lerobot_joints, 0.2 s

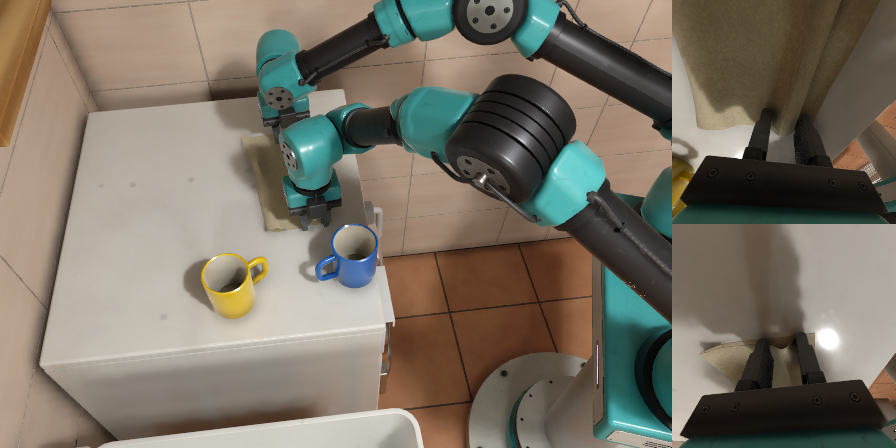R joints -5 61 63 -23 59 -101, 800 -217 14, 2 1 -100, -88 -48 -2, 31. L joints -24 58 85 -26 48 161, 686 -15 14, 1 1 -100, -89 -46 -2, 30. Camera 463 618 898, 16 -57 -80, -97 -24 -3
{"right_j1.pos": -5.2, "right_j2.pos": 60.9, "right_j3.pos": 62.7, "right_j4.pos": -22.9, "right_j5.pos": 59.4, "right_j6.pos": -101.0, "right_grip.pos": 33, "left_j1.pos": -24.0, "left_j2.pos": 57.8, "left_j3.pos": 85.1, "left_j4.pos": -25.9, "left_j5.pos": 48.0, "left_j6.pos": 160.8, "left_grip.pos": 32}

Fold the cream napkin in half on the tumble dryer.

{"right_j1.pos": -5.3, "right_j2.pos": 60.8, "right_j3.pos": 62.7, "right_j4.pos": -22.9, "right_j5.pos": 59.3, "right_j6.pos": -101.0, "right_grip.pos": 33, "left_j1.pos": -24.0, "left_j2.pos": 57.7, "left_j3.pos": 85.1, "left_j4.pos": -26.1, "left_j5.pos": 48.2, "left_j6.pos": 161.0, "left_grip.pos": 32}
